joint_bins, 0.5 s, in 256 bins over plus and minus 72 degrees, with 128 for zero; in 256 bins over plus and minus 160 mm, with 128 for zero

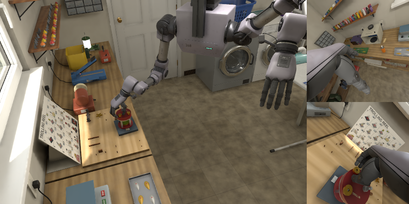R joints -8 12 112 -13 -77 42, 420 -385 154, -1 0 -100, 79 -61 -1, 30, tips 14 23 124, 22 68 125, 5 69 125, -12 41 61, -27 39 55. L joints -23 142 75 -27 43 166, 592 425 635, 0 0 -100, -100 0 0, 96, tips 15 12 123, 26 -105 124, 5 -106 125, -16 -106 122, -40 -102 103. Torso joints 754. Base. Camera 1357 447 1127, -69 -42 -59, -48 88 -7

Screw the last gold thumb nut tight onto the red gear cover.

120 174 130 223 155 40 78 128 129 128 128 128 128 128 128 128 128 127 132 128 127 131 128 128 128 128 128 128 255 128 128 128 128 128 128 128 128 128 128 128 128 128 128 128 128 128 128 128
